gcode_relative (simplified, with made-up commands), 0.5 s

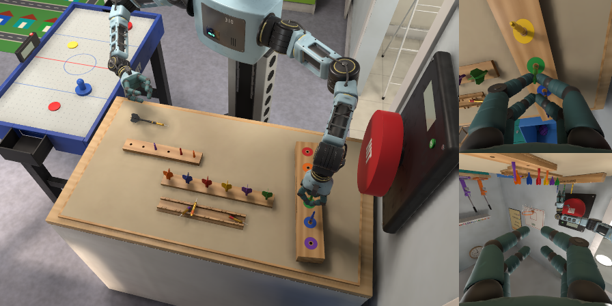R 453 -124 160, 34 94 8, -94 34 0, 15, tips 19 -16 131, 19 16 131, -19 16 131, -19 -16 131. L 460 585 122, 2 -1 -100, -18 98 -2, 0, tips 19 7 131, 19 -9 131, -19 -5 130, -19 5 130. Base. Camera 1066 700 1142, -48 -34 -81, -58 82 0

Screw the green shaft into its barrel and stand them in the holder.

T1 G91 G1 X0.0 Y0.0 Z0.0 A0.0 B0.0 C0.0 S15.8
T2 G91 G1 X-9.4 Y-17.2 Z0.0 A0.2 B0.1 C-61.7 S0.0
